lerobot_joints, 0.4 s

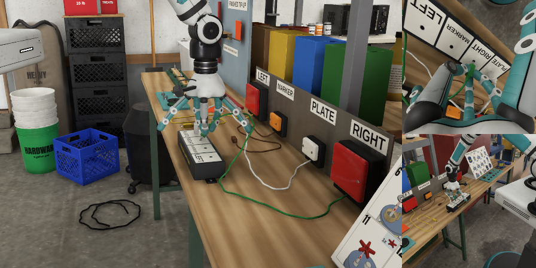R joints -27 49 95 0 35 -65, 561 260 74, 1 0 -100, -4 100 0, 15, tips 0 -10 145, 111 -36 130, 7 13 146, -12 18 146, -111 -36 130. Torso joints 846. Base. Camera 690 -724 413, -13 93 -34, 99 14 0
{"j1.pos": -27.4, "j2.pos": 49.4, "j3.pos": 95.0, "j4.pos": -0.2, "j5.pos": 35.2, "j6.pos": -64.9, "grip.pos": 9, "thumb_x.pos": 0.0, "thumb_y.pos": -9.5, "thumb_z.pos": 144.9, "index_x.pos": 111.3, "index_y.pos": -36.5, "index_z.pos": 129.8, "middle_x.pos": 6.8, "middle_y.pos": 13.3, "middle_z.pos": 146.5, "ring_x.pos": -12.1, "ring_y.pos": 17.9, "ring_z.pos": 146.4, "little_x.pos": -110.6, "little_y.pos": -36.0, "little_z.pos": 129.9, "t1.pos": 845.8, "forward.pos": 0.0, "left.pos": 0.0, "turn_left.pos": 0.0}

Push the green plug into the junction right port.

{"j1.pos": -27.5, "j2.pos": 49.6, "j3.pos": 95.6, "j4.pos": -0.1, "j5.pos": 34.3, "j6.pos": -64.8, "grip.pos": 0, "thumb_x.pos": 0.0, "thumb_y.pos": -1.0, "thumb_z.pos": 139.8, "index_x.pos": 110.9, "index_y.pos": -36.2, "index_z.pos": 129.2, "middle_x.pos": 1.9, "middle_y.pos": 0.5, "middle_z.pos": 139.2, "ring_x.pos": -11.9, "ring_y.pos": 17.6, "ring_z.pos": 146.3, "little_x.pos": -111.7, "little_y.pos": -36.4, "little_z.pos": 128.8, "t1.pos": 845.8, "forward.pos": 0.0, "left.pos": 0.0, "turn_left.pos": 0.0}
